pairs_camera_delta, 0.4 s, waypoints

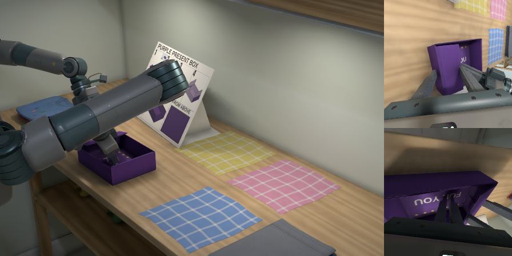R -262 102 2077, 14 52 84, -56 -66 50, 9. L -306 34 2105, 37 93 -7, 49 -26 -83, 72. Base. Camera 1754, -3 -91 -41

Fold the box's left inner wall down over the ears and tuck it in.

R: position x=+0 y=+5 z=+5 rotation rx=+0.0 ry=-0.3 rz=+0.3 grip=+1 | L: position x=+2 y=+6 z=+2 rotation rx=+4.2 ry=-1.4 rz=+2.8 grip=-1
